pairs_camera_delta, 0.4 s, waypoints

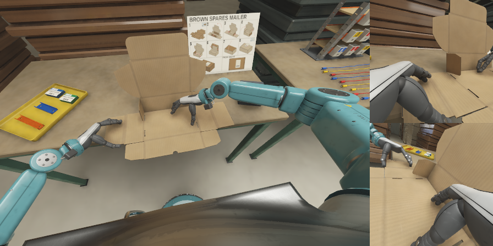R -12 -27 589, -27 77 58, -82 -50 27, 96, tips 15 -10 123, 21 104 125, 4 106 125. L -292 47 542, 74 15 66, 18 90 -40, 96, tips 16 8 122, 21 -106 124, 4 -106 126. Base. Head -10 56. Camera 1310, 0 -56 -83

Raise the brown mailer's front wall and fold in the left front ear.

R: position x=+2 y=+13 z=+10 rotation rx=+0.1 ry=-0.1 rz=-0.2 thumb thumb_x=-4 thumb_y=+3 thumb_z=-1 index index_x=+0 index_y=+2 index_z=-1 middle middle_x=-1 middle_y=-2 middle_z=+0 | L: position x=+24 y=+33 z=-65 rotation rx=-0.5 ry=+2.4 rz=-2.5 thumb thumb_x=-1 thumb_y=+4 thumb_z=+0 index index_x=+0 index_y=+1 index_z=+0 middle middle_x=+0 middle_y=+0 middle_z=+0 | base forward=+0 left=+0 turn_left=+0.0
